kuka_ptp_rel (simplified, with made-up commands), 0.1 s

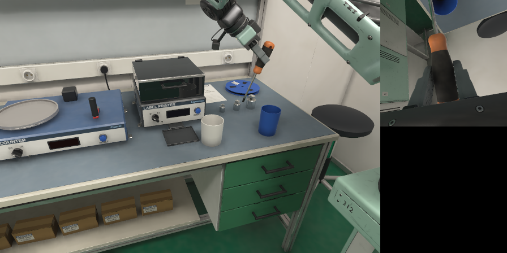R joints 62 53 -38 75 -14 70 -72, 142 -696 1101, -69 15 -71, -22 -98 0, 29. Torso joints 761. Camera 591 -12 1332, -25 -81 -53, -96 29 1

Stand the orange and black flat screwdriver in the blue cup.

PTP_REL {A1 0.60, A2 1.94, A3 -1.13, A4 -0.74, A5 -1.69, A6 -0.12, A7 0.22}
GRIP(0.0)
